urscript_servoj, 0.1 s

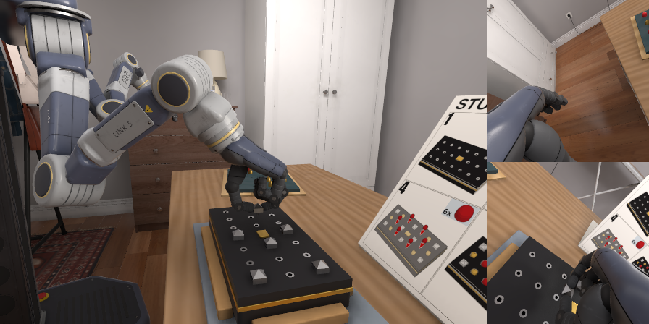R joints 88 35 -28 91 40 -89 -32, 350 -598 71, 0 0 -100, 95 -30 0, 4, tips 18 33 106, 18 60 108, 6 45 63, -10 42 56, -22 42 51. L joints -58 59 65 134 -44 -108 -47, 402 175 194, 0 -1 -100, -100 0 0, 96, tips 15 12 123, 21 -106 124, 4 -106 125, -13 -107 122, -28 -104 102. Torso joints 454. Base. Camera 108 -942 248, 51 83 -21, 85 -52 0
servoj([1.5348, 0.6064, -0.4917, 1.5796, 0.6936, -1.5483, -0.5525]) # right
rq_move(243) # right
set_thumb([0.018, 0.033, 0.106]) # right
set_index([0.018, 0.060, 0.108]) # right
set_middle([0.006, 0.045, 0.063]) # right
set_ring([-0.010, 0.042, 0.056]) # right
set_little([-0.022, 0.042, 0.051]) # right
servoj([-1.0204, 1.0221, 1.1318, 2.3463, -0.7761, -1.8860, -0.8237]) # left
rq_move(0) # left
set_thumb([0.015, 0.012, 0.123]) # left
set_index([0.021, -0.106, 0.124]) # left
set_middle([0.004, -0.106, 0.125]) # left
set_ring([-0.013, -0.107, 0.122]) # left
set_little([-0.028, -0.104, 0.102]) # left
set_torso([0.454])
set_base([0.000, 0.000, 0.0000])

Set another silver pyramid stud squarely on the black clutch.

servoj([1.5408, 0.5884, -0.4951, 1.5622, 0.6995, -1.5317, -0.5933]) # right
rq_move(255) # right
set_thumb([0.019, 0.039, 0.103]) # right
set_index([0.019, 0.052, 0.104]) # right
set_little([-0.021, 0.042, 0.051]) # right
set_base([0.000, 0.000, 0.0003])
